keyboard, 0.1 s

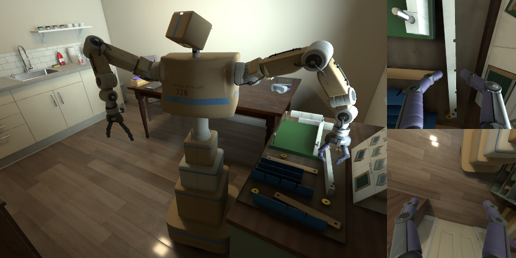R -432 565 950, 0 100 0, 95 0 -30, 126, tips 0 -74 146, 0 74 147. L 596 633 758, 0 100 0, 90 0 -44, 36, tips 0 27 146, 0 -26 147. Base. Camera 713, -3 49 87, 100 6 0

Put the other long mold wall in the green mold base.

L> f8 s1
